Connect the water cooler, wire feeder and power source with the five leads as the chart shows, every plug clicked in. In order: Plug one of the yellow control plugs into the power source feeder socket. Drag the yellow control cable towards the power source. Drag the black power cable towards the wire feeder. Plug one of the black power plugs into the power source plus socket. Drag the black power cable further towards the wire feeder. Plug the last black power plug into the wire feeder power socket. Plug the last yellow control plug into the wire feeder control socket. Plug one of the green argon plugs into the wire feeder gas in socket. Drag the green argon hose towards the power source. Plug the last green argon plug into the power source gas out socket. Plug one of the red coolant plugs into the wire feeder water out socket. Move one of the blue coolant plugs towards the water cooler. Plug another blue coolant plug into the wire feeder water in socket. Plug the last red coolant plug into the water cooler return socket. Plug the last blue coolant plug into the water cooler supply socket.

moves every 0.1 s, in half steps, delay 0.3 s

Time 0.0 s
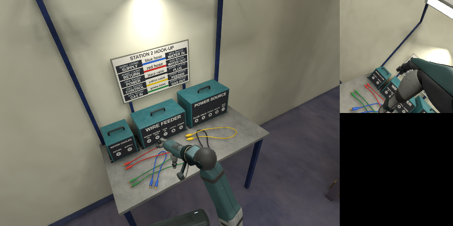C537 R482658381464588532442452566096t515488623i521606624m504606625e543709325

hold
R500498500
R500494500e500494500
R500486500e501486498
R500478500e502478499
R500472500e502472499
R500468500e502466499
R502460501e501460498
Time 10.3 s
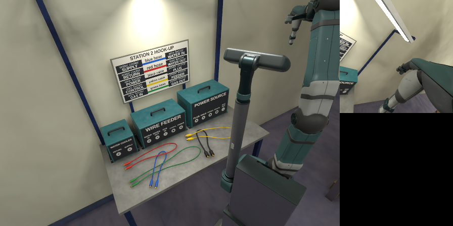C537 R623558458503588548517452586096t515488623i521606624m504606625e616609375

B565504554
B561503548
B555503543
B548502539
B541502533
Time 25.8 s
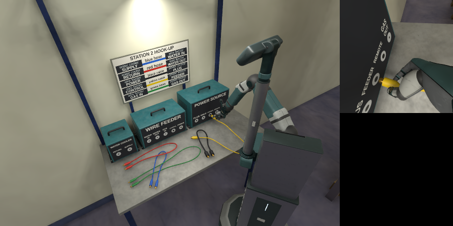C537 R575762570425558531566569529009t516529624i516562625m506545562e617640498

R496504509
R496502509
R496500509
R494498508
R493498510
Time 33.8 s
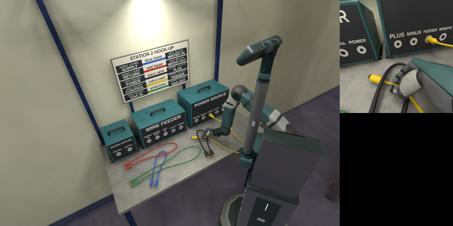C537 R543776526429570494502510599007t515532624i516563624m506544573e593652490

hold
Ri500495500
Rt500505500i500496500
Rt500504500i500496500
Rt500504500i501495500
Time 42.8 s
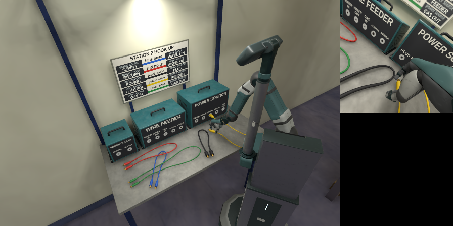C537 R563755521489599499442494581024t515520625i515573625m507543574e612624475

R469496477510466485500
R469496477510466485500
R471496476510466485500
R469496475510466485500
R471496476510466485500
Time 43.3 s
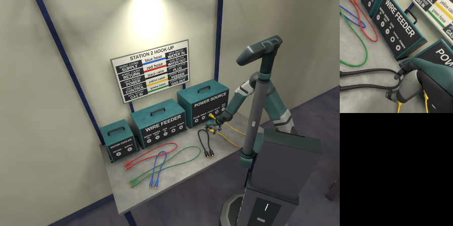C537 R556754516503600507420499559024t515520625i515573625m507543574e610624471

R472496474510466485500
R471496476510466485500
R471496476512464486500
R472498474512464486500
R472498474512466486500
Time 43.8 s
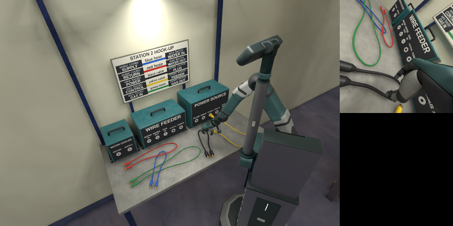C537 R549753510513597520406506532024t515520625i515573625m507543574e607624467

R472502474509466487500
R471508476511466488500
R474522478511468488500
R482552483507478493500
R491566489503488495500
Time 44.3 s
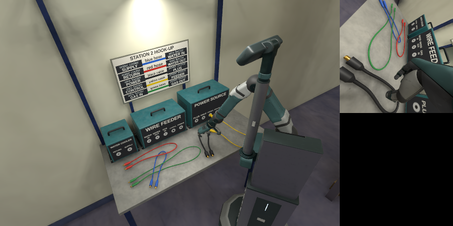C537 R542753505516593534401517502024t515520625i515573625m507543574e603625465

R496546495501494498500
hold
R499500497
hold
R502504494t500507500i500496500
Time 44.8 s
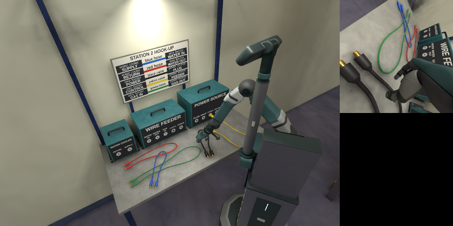C537 R540764503516590540403521491024t515520625i515573625m507543574e595631467

R506516477500496500500
R511526462500494500500
R513532456500492500500t500501499i500501500
R511534462500494500500t500507498i500494499m500500499
R508534474500496500500t500501500i500499500m500501500
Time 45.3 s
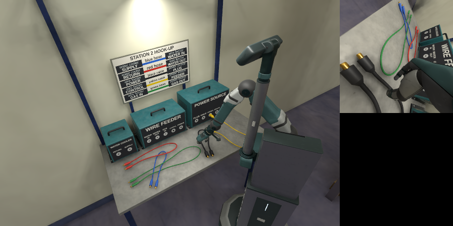C537 R541767499515590540403521489016t515526625i516570625m507543574e594632466

R503532485t501507499i501493499m500500499
R503530492500498500500t501513497i501488497m500500497
R499526497t500499500i500501500m500500501
Rt499493501i499504501
Rt499489502i499507502
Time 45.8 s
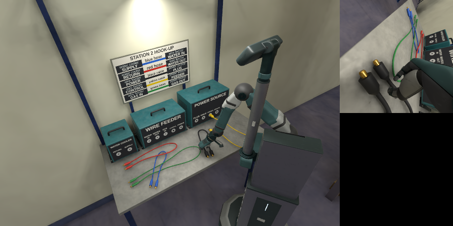C537 R543775493514590540403521486005t516533623i516563624m507543573e589637466

Rt500494501
Ri499504501
R500502500t500500501i499504501
Rt500506500i500498501
hold
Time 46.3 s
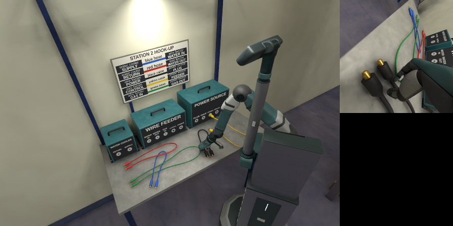C537 R542777493513590541403521486013t515526624i515565625m507543574e588638467

Rt500506500i500496501
Rt500505500i501494500
Rt500504500i501494500
Rt500505500i501493500
Rt500505500i501494500
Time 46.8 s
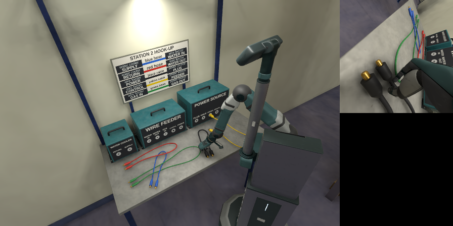C537 R542777493513590541403520486005t515533625i515562626m507544574e588638467

Rt500506500i501493500
Rt500508499i501492498
Rt501511497i502489497m500500499
Rt502522492i504479492m500500497
Rt503531487i506470486
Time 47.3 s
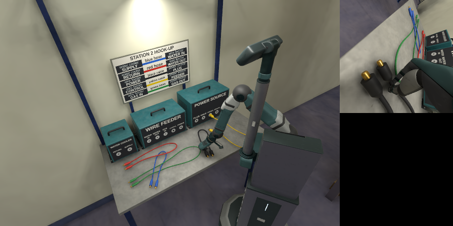C537 R542777493513590541403521486001t515534626i516557627m507544574e588638467

Rt503532486i505469485m500500497
Rm500500497
Rm500500497
Rm500500497
R502496501m500500497
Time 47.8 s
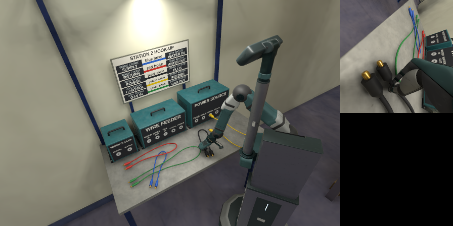C537 R542777493513590541403521486000t515534626i516556627m507544570e588638467

R502478501m500500497
R497464501499504502500t503528489i505474488m500500497
R488460499494514506500t501520493i503481493m500500497
R481468497487522508500t501518494i503482494
R473478497485528512500t502521493i504480493m500501498
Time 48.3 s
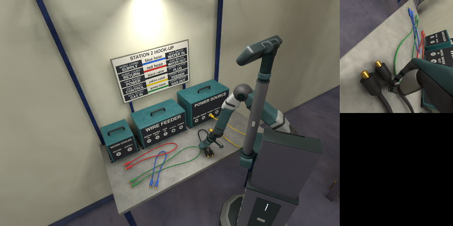C537 R542773493513591540403520486000t515534626i516556627m507544566e590636466

R472488496482532512500t502524491i504477491
R470492494481532514500t501528490i502475489
R470492494481532514500t499531488i497473488
R472492496483532515500t502533486i503470485
R473494497481532514500i505469485
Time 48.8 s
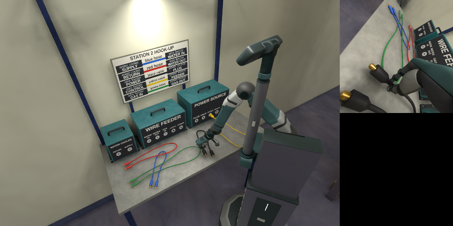C537 R536768491512596524401510509001t517534626i519555627m507545563e591634464

R474494495481530514500
R473494494481530514500
R473494494480530516500
R473496497480530516500
R473498497482530517500
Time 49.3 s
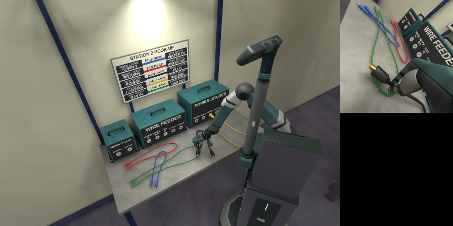C537 R528767489504600505406502535001t514534626i516555627m507545563e590635464

R474502495481530518500
R476504493481530518500
R476506493481528518500
R476506493481528521500
R476508493481528521500
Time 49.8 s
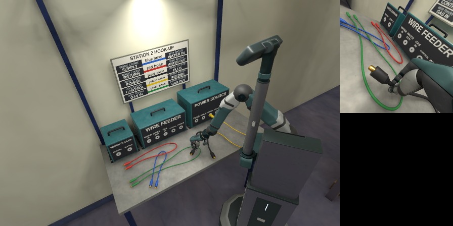C537 R521767488488599488419498559001t514534626i516555627m507545563e587637464

R478508493479526520500
R476508493478526522500
R476510493478526522500
R477512492478524522500
R479518491477524523500
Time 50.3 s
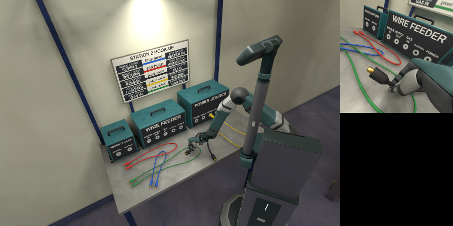C537 R514769486467591476437497577001t514534626i516555627m507545563e583642464

R479526491481522526500
R481536492482518527500
R484538492486514524500
R492524494492508516500
hold
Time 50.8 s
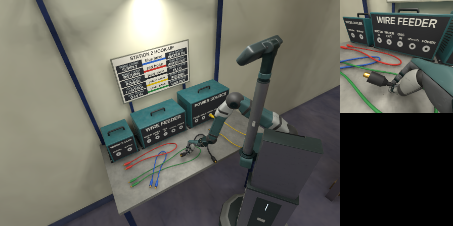C537 R507774484444577470454501589001t514534626i516555627m507545563e577652465

hold
hold
hold
hold
R495482518499502497500
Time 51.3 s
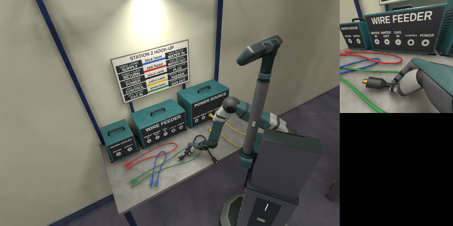C537 R506777483438572470457500590001t513534626i516555627m507545563e575656466

R492464538502502494500
R489456553504502493500
R493464558504504493500
R495476566503508495500
R498488571501510498500
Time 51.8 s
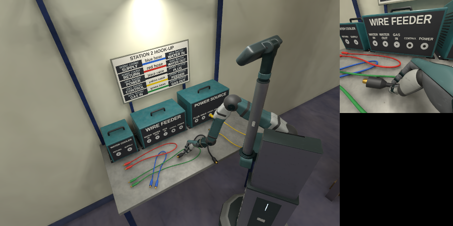C537 R504771490440575472458500591001t513534626i516555627m507545563e578652467

R506494574502512501500
R513498574502512501500
R524502569499514502500
R536508562499516502500
R544516553499514504500
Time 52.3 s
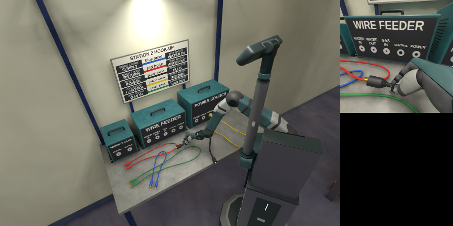C537 R504768508440577478465499594001t513534626i516555627m507545563e582651474

R546524540499512504500
R535532523501508503500
R522538510500504500500
R511526502500502500500
hold
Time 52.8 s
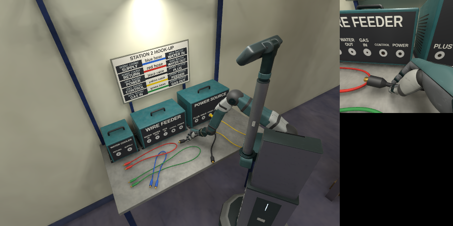C537 R513773520436575485476499597001t513534626i516555627m507545563e584655481

R500500500
hold
hold
hold
hold
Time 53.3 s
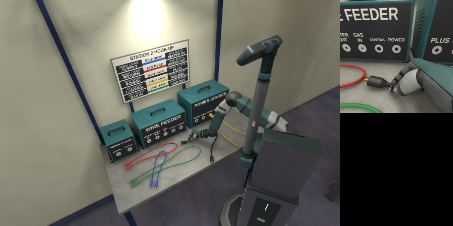C537 R514777520436575485477500597001t513534626i516555627m507545563e583658483

Rt505529489i505473488m500500501
Rt503514495i502489495m500499505
Rt502496498i499508498m499501507
Rt502489499i499514499m499499509
Rt502486499i499515498m500499507
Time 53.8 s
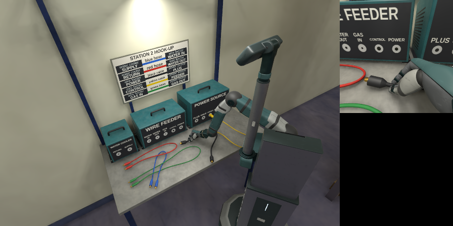C537 R514777520436575485477500597001t513535626i516556627m507544564e583658483

hold
Rt500497500i500503500
hold
hold
hold
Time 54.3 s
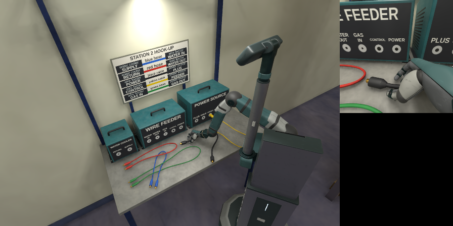C537 R514777520436575485477500597020t515522624i515572625m507543574e583658483

R500490500
R500470500
R498456499506496499500
R495454497513488494500
R490458493520484492500
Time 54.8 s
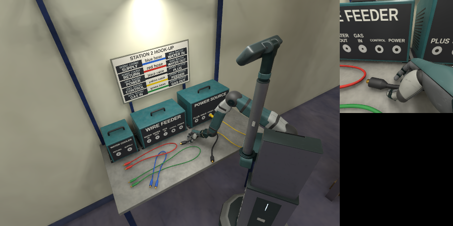C537 R514774520436575485477499597019t515523624i515570625m507543574e584656482

R487464494523482491500
R492474494517486492500
R495488497509492497500
hold
hold
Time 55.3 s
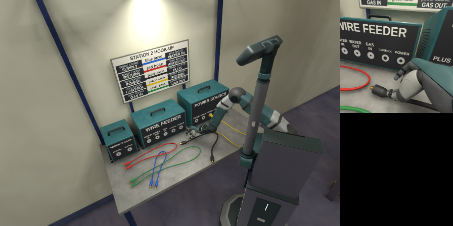C537 R513765520442581489465487593019t515523624i515570625m507543574e587648479

hold
Rt500499501i500501501m500500501
Rt500492502i500510502m499501510
Rt500479502i500523502m498515535
Rt500470499i504526500m497537547
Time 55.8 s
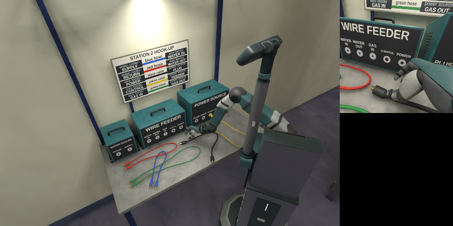C537 R512764519442581490463485592019t515523624i515571625m507543574e587648479

Rt500473496i504524496m498558538
Rt500483496i505514496m500544517
Ri503508498m501527502
Rm500513499
hold
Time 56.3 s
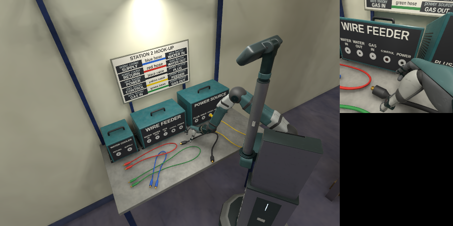C537 R512764519442581490463486592092t515491624i519601626m504594626e586648479

Rm500504500
hold
hold
Rt500511502i500492501m500493500
Rt500518502i500486501m500487500
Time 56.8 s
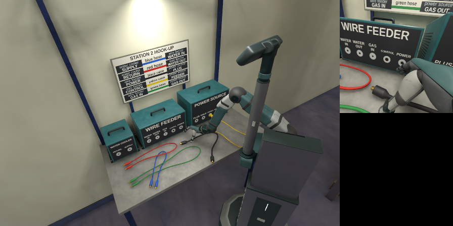C537 R512764519442581490464486592096t515488623i521605624m504606625e586648479

Rt500517501i500486500m500487500
Rt500512500i500489500m500487500
Rt500512500i500488500m500487500
Rt500514500i500487500m500488500
Rt500507500i500488500m500488500
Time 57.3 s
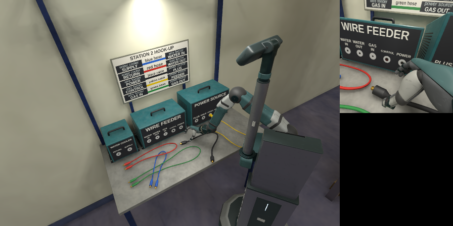C537 R512764519442581490464486592070t515506624i521589625m504592625e586648479

Rt500503500i500495500m500490500
Rt500502500i500496500m500495500
Rm500497500
Rt500499500i500499500m500501500
Rt501506499i500495499m500497500
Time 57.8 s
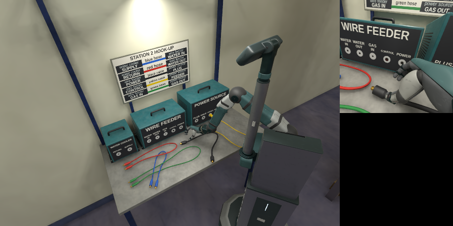C537 R512764519442581490464486592044t515517624i521575625m504575625e586648479

R497502498t500501500i500499500m500501500
R481516489494500501500t501508499i500495500m500498500
R463532480489502502500t500499500i500502500m500500501
R460542481487502501500t500499500i500502500
R469542485492500502500
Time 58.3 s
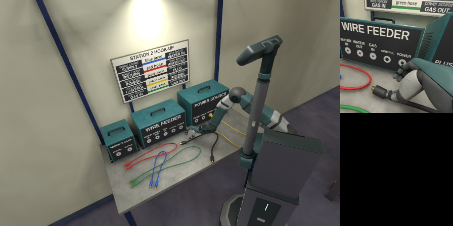C537 R511765519442580489463487592037t515521624i521572625m504574625e585649479

R484538492494500501500m500500499
R495534497m500500499
R501522498
hold
hold
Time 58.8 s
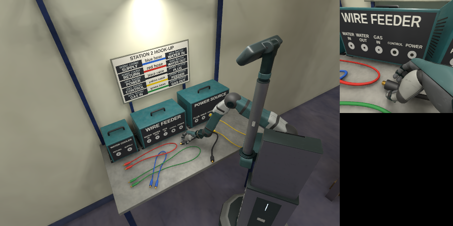C537 R504776515441579483464493593038t515520624i521573625m504573625e580659479

hold
Rt500504500i500496500m500496500
hold
R500500500500500500500t500504500i500496500
Rt500504500i500496500m500496500
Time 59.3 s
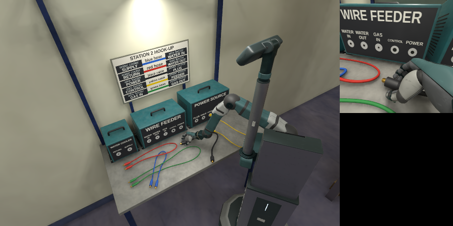C537 R504777515441579483464493593038t515521624i521573625m505573625e580659479

Ri500496500m500496500
Rt500503500i500496500m499496500
Rt500503500i500495500m499496500
Rt500499500i500501500m500496500
Ri500501500m500496500
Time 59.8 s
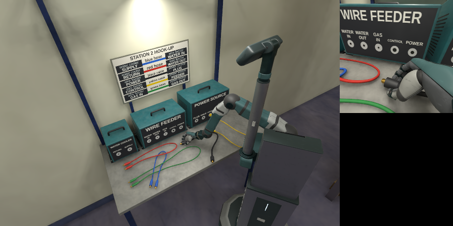C537 R504776515441579483464493593026t516526624i521567625m505568625e580659479

Rm500496501
Rt500508499i500494499m500499500
Rt502524493i499484495m500494497
Rt504537485i499476491m500489495
Rt504539482i499474489m500487494
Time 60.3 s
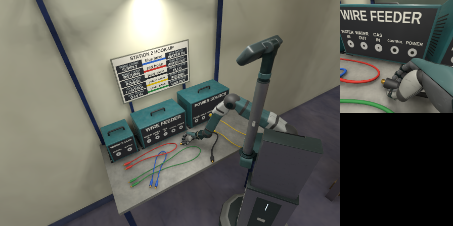C537 R504776515441579483464493593025t515525624i521566625m504564626e580659479

R500502500t504539482i499473489m501486494
Rm501486494
R500498500
R502480501i495476489
R506458502
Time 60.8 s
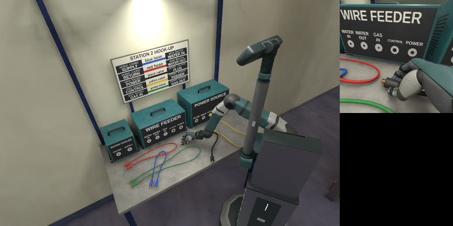C537 R504777515441579483464493593020t515528624i525563625m505564625e580660479

R514436504500502500500t507540481
R522428507
R517450504500502500500
R506480502t509540481
R500498500
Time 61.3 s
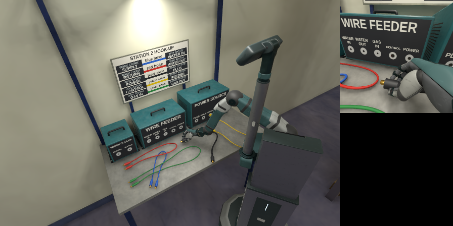C537 R507765516441579484466493594020t513528624i526561625m505564625e584650477

hold
hold
R512476511489510502500t509540481i494476489
R523456523478522504500
R532452528474526507500
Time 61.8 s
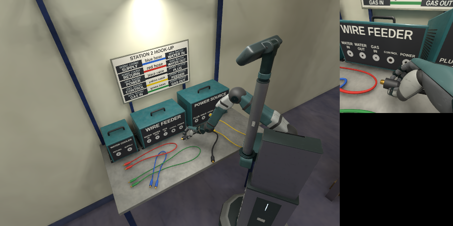C537 R508763516440579484466493594020t515528624i526561625m505564625e586648477

R533462527474528507500i503475490
R532474528473528504500
R533480529473528504500t502540481m501489495
R537490527475530505500
R538496525475530505500
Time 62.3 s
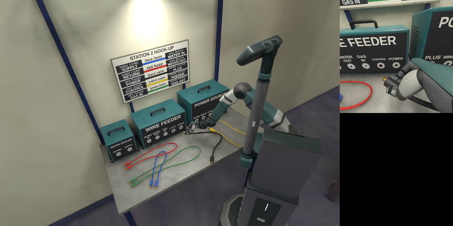C537 R514753522433572482487513598019t520528624i515564625m504562624e593639477

R538502525477530506500
R538504525477530506500t502539481i504473488
R538506525477530506500
R538506525475532505500
R538506525475532505500
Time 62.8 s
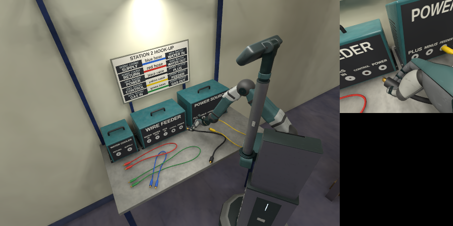C537 R523752529425564486511535593020t518529624i517564625m504563625e597637478

R538506525478532504500
R539504524479532506500t505538482m500485493
R538504523479532506500
R537504524479532506500
R537506524479532506500
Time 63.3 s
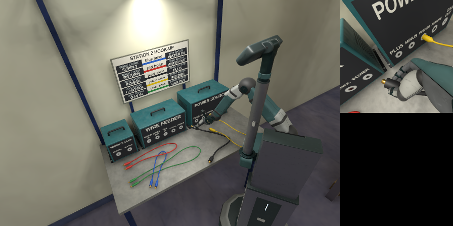C537 R532754535418558495533554577020t513529624i520564625m505565625e600636481

R537504524479534506500
R536504522479534506500t509538482m499483492
R532506524481534504500
R528510526481534504500
R518516531481534504500
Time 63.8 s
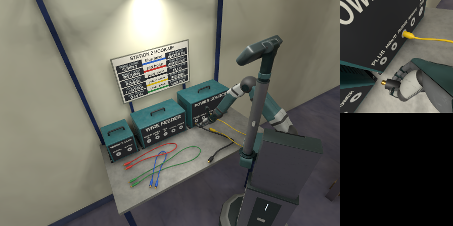C537 R540755542416553510550568553020t511529623i520564625m505566625e603635483

R507520536481534504500t511538482
R496526538482530502500
R488528536486526503500
R492518523492516502500
R498506511
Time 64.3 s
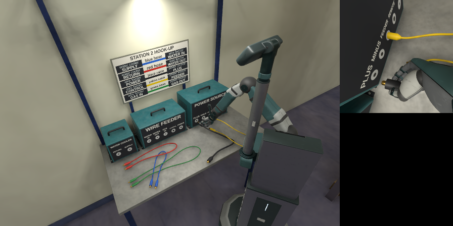C537 R544760550419553524558577525020t512529624i520564625m503565625e603640488

R502498501
hold
hold
R500500500498502499500
hold
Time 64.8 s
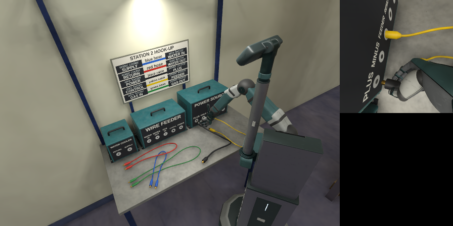C537 R542762554420553528559579518020t513529624i520564625m503565625e601643490

hold
R498494503t511538482m501484493
R497490508
R495490511
R494496513
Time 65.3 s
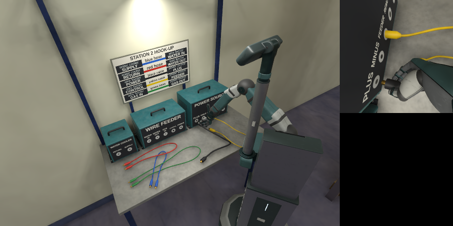C537 R542762554420554528559579517020t513529624i520564625m503565625e601643490

R495500511
R496500509
R495496511
R495498511
R496500507
